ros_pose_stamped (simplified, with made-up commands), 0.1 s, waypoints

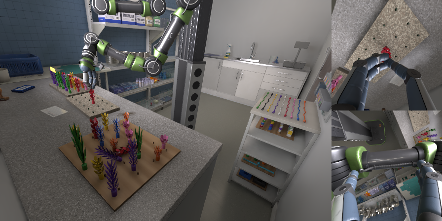R 256 -223 1550, 0 0 -100, 100 0 0, 126, tips 0 -75 146, 12 74 147, -12 74 147. L 578 106 1035, 2 0 -100, 51 86 1, 0, tips 0 3 143, 12 -4 145, -12 -3 145. Base. Camera 558 1019 1324, -40 -80 -45, -91 41 6
right_pose: {position: {x: 0.2559, y: -0.2233, z: 1.5496}, orientation: {x: -0.707, y: -0.707, z: 0.000, w: 0.000}}
right_gripper: {position: 0.1261}
right_thumb: {thumb_x: 0.0000, thumb_y: -0.0748, thumb_z: 0.1456}
right_index: {index_x: 0.0115, index_y: 0.0736, index_z: 0.1467}
right_middle: {middle_x: -0.0115, middle_y: 0.0736, middle_z: 0.1467}
left_pose: {position: {x: 0.5784, y: 0.1058, z: 1.0349}, orientation: {x: 0.263, y: 0.965, z: 0.003, w: 0.008}}
left_gripper: {position: 0.0000}
left_thumb: {thumb_x: 0.0000, thumb_y: 0.0034, thumb_z: 0.1434}
left_index: {index_x: 0.0115, index_y: -0.0037, index_z: 0.1448}
left_middle: {middle_x: -0.0115, middle_y: -0.0031, middle_z: 0.1451}
base: {forward: 0.0000, left: 0.0000, turn_left: 0.000}

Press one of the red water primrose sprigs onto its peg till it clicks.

right_pose: {position: {x: 0.2581, y: -0.2233, z: 1.5496}, orientation: {x: -0.707, y: -0.707, z: 0.001, w: 0.000}}
left_pose: {position: {x: 0.5774, y: 0.1060, z: 1.0333}, orientation: {x: 0.262, y: 0.965, z: -0.005, w: 0.007}}
left_thumb: {thumb_x: 0.0000, thumb_y: -0.0010, thumb_z: 0.1414}
left_index: {index_x: 0.0115, index_y: -0.0014, index_z: 0.1439}
left_middle: {middle_x: -0.0115, middle_y: -0.0006, middle_z: 0.1441}
base: {forward: 0.0003, left: -0.0001, turn_left: -0.001}
